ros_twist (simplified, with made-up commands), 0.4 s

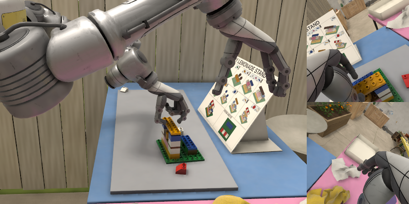R 689 -400 351, 0 0 -100, 100 0 0, 104, tips 9 -10 133, 25 112 135, 7 113 135, -11 113 131. L 596 -48 121, 8 -10 -99, -99 -12 -7, 20, tips 15 -25 122, 17 -76 124, 7 -47 80, -11 -43 71. Base. Camera 447 -998 538, 9 94 -34, 100 -8 2

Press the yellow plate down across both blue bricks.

right_twist: {linear: {x: 0.000, y: 0.000, z: 0.000}, angular: {x: 0.00, y: 0.00, z: 0.00}}
right_gripper: {position: 0.104}
right_thumb: {thumb_x: 0.000, thumb_y: 0.000, thumb_z: 0.000}
right_index: {index_x: 0.000, index_y: 0.000, index_z: 0.000}
right_middle: {middle_x: 0.000, middle_y: 0.000, middle_z: 0.000}
right_ring: {ring_x: 0.000, ring_y: 0.000, ring_z: 0.000}
left_twist: {linear: {x: 0.000, y: 0.024, z: 0.002}, angular: {x: 0.19, y: 0.16, z: 0.02}}
left_gripper: {position: 0.002}
left_thumb: {thumb_x: 0.005, thumb_y: -0.026, thumb_z: 0.000}
left_index: {index_x: 0.004, index_y: 0.020, index_z: 0.000}
left_middle: {middle_x: 0.000, middle_y: 0.000, middle_z: 0.000}
left_ring: {ring_x: 0.000, ring_y: 0.000, ring_z: 0.000}
cmd_vel: {linear: {x: 0.000, y: 0.000}, angular: {z: 0.000}}
